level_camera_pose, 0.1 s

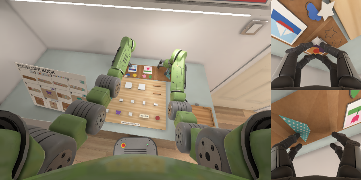R 244 658 578, -2 89 45, -89 -22 40, 86, tips 18 -51 147, 18 51 146, -18 51 146, -18 -51 147. L -112 656 605, -27 94 20, -80 -10 -59, 16, tips 19 17 147, 18 -15 147, -18 -7 144, -18 7 144. Base. Head 0 60. Camera 691, 0 87 50, 100 0 0
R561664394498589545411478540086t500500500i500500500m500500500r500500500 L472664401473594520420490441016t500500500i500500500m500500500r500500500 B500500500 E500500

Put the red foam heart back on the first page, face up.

R561665394497589545411477540087t501499500 L472665402473594520420490441002t500494498i500510496m500503499r500497499
